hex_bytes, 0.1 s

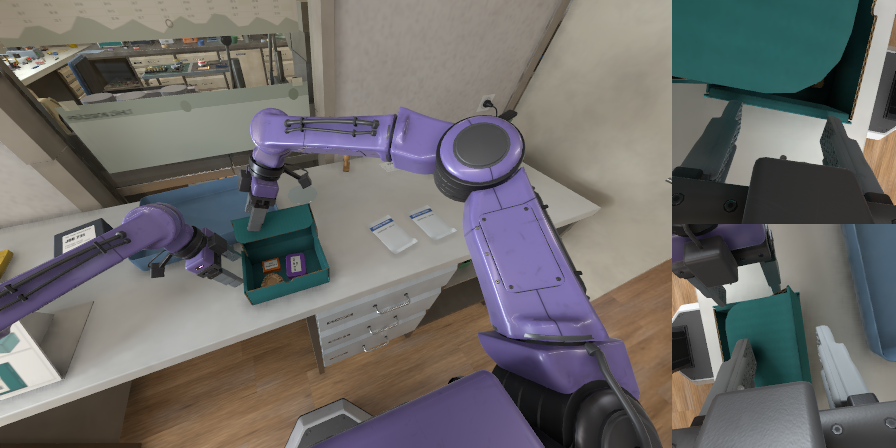R -199 387 391, -40 91 -15, -34 0 94, 54. L -257 501 319, 36 92 14, 34 0 -94, 70. Base. Camera 597, 0 73 69, 100 0 0

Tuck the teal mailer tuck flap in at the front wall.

8008008008008008006C77EE7F4837800800800410800800800
